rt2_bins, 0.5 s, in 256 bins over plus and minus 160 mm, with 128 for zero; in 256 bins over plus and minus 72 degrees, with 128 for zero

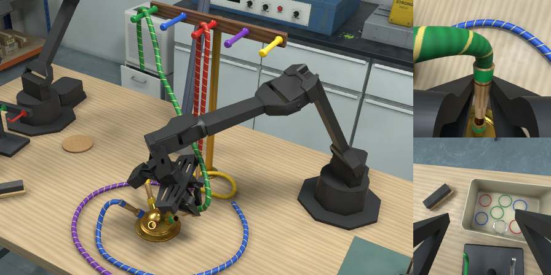R 322 -481 195, 52 16 -84, 11 -99 -11, 66. L 357 185 99, -23 38 -89, 97 7 -22, 11. Camera 1164 497 862, -78 -29 -55, -38 93 5

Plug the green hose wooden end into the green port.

0 128 128 128 128 128 128 0 129 128 127 128 128 128 251
